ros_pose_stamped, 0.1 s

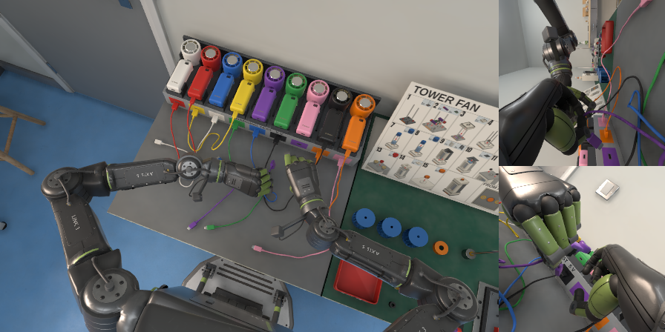R 482 -10 93, 54 29 -79, 61 51 61, 15, tips 17 26 106, 17 68 108, 6 44 74, -10 40 66, -22 39 59. L 433 29 98, 64 -58 -51, 47 81 -34, 0, tips 17 -38 105, 20 -48 106, 7 -45 63, -10 -43 56, -22 -42 51. Base. Camera 176 1 951, 30 10 -95, 35 -94 1
right_pose: {position: {x: 0.4822, y: -0.0096, z: 0.0928}, orientation: {x: 0.420, y: 0.847, z: 0.265, w: 0.187}}
right_gripper: {position: 0.0147}
right_thumb: {thumb_x: 0.0172, thumb_y: 0.0260, thumb_z: 0.1064}
right_index: {index_x: 0.0171, index_y: 0.0676, index_z: 0.1081}
right_middle: {middle_x: 0.0064, middle_y: 0.0438, middle_z: 0.0740}
right_ring: {ring_x: -0.0098, ring_y: 0.0402, ring_z: 0.0661}
right_little: {little_x: -0.0215, little_y: 0.0394, little_z: 0.0594}
left_pose: {position: {x: 0.4332, y: 0.0287, z: 0.0983}, orientation: {x: 0.143, y: 0.857, z: -0.269, w: 0.416}}
left_gripper: {position: 0.0000}
left_thumb: {thumb_x: 0.0173, thumb_y: -0.0382, thumb_z: 0.1054}
left_index: {index_x: 0.0198, index_y: -0.0479, index_z: 0.1063}
left_middle: {middle_x: 0.0067, middle_y: -0.0450, middle_z: 0.0630}
left_ring: {ring_x: -0.0100, ring_y: -0.0433, ring_z: 0.0557}
left_little: {little_x: -0.0217, little_y: -0.0416, little_z: 0.0510}
base: {forward: 0.0000, left: 0.0000, turn_left: 0.000}

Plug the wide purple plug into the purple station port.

right_pose: {position: {x: 0.4851, y: 0.0047, z: 0.0867}, orientation: {x: 0.395, y: 0.861, z: 0.283, w: 0.153}}
right_gripper: {position: 0.0156}
right_thumb: {thumb_x: 0.0172, thumb_y: 0.0250, thumb_z: 0.1064}
right_index: {index_x: 0.0170, index_y: 0.0679, index_z: 0.1081}
right_middle: {middle_x: 0.0064, middle_y: 0.0438, middle_z: 0.0742}
right_little: {little_x: -0.0213, little_y: 0.0394, little_z: 0.0595}
left_pose: {position: {x: 0.4331, y: 0.0286, z: 0.0984}, orientation: {x: 0.143, y: 0.857, z: -0.269, w: 0.416}}
left_thumb: {thumb_x: 0.0189, thumb_y: -0.0461, thumb_z: 0.1014}
left_index: {index_x: 0.0219, index_y: -0.0408, index_z: 0.1013}
left_middle: {middle_x: 0.0066, middle_y: -0.0451, middle_z: 0.0630}
left_ring: {ring_x: -0.0101, ring_y: -0.0436, ring_z: 0.0554}
left_little: {little_x: -0.0210, little_y: -0.0407, little_z: 0.0519}
base: {forward: 0.0001, left: 0.0000, turn_left: 0.000}
